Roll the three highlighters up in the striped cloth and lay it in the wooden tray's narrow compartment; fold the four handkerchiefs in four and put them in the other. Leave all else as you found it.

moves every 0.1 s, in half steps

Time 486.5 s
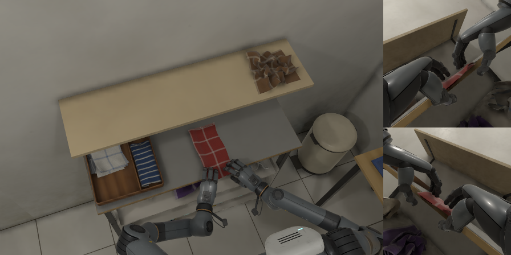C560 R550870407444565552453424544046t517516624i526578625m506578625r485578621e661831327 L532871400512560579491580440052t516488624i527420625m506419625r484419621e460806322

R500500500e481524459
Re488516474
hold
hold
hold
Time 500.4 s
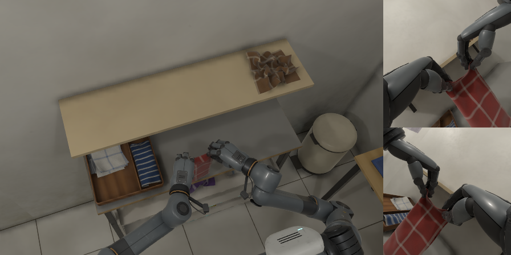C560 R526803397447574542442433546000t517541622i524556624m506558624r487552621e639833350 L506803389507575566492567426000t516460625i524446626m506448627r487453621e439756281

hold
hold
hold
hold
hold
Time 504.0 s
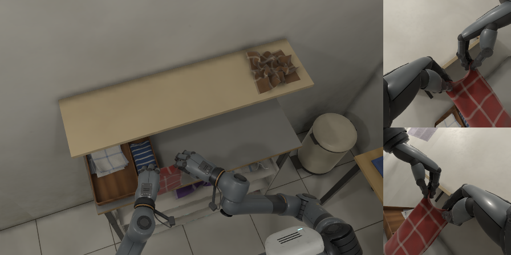C560 R496801385445574538439433542000t517541622i524556624m506558624r487552621e612834358 L476801377504575566496567425000t516460625i524446626m506448627r487453621e443772245

R446498479500496500500 L442498477
R448500479500496500500 L446500479502496501500
R447500477500496500500e457488506 L446500479
R445498476500496500500e464474523 L447500477500496500500
R447500477499496502500e472460537 L447502477
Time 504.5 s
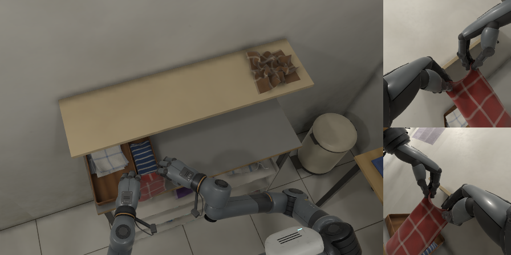C560 R481800379444574536437433540000t517541622i524556624m506558624r487552621e600829361 L460801371501575567498567425000t516460625i524446626m506448627r487453621e448777235

R449502477499496502500e473452541 L446502479500496500500
R448502479500496500500e471448541 L446500479500496500500
R446502479500496500500e466444537 L446500479500496500500
R445502476500496500500e463442532 L447502477500496500500
R447502477500496500500e460454518 L447502477
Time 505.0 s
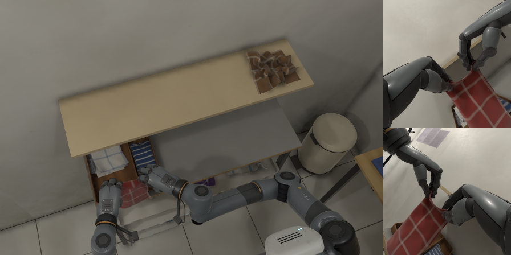C560 R466801373443574535436433538000t517541622i524556624m506558624r487552621e591815371 L445801365499575566500567425000t516460625i524446626m506448627r487453621e452780228

R449502477500496500500e458474500 L447504477500498500500
R449506477e455488488 L449504477501496498500
R456520480 L456520480
R469538485 L469540487
R482550491 L483552494
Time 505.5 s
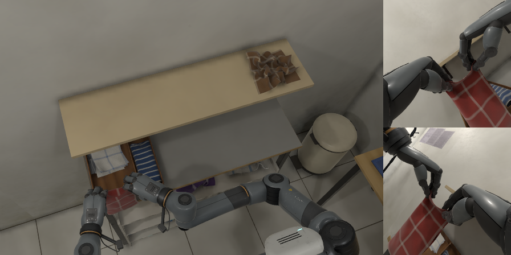C560 R454807367442574534435433537000t517541622i524556624m506558624r487552621e581812368 L434807360499575567502567425000t516460625i524446626m506448627r487453621e455786226

R491556497 L492558497
R497558501 L496558501
R499558504e512516491 L498558506
R496556511500498500500 L497556514
R492552523 L494552523
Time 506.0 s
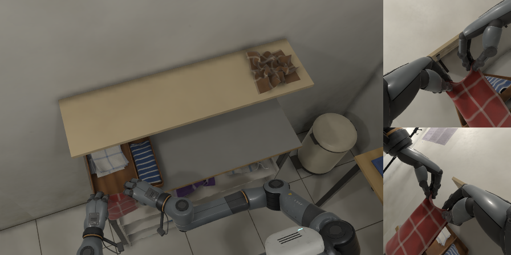C560 R453823369442574533435433537000t517541622i524556624m506558624r487552621e583817365 L432823362498574567502567426000t516460625i524446626m506448627r487453621e457798228

R489548532 L489548532
R487542538 L486542540
R485534543 L486534544
R485528548e491494501 L486528546499500502500
R484524552e489490502 L483522549
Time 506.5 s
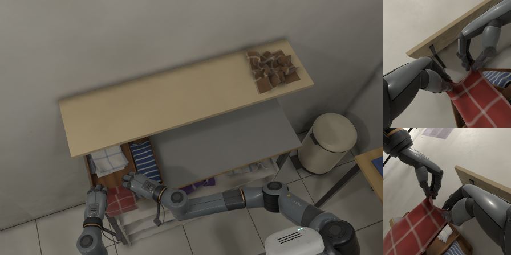C560 R449833381442574533435433537000t517541622i524556624m506558624r487552621e582819363 L428833374498575567502567425000t516460625i524446626m506448627r487453621e453807239

R483520553e484492498 L481518553
R481516553e482490496 L481516553
R482512551e479488495 L482512551
R486508544e480490495 L486506544
R490504533e484484503 L490502535
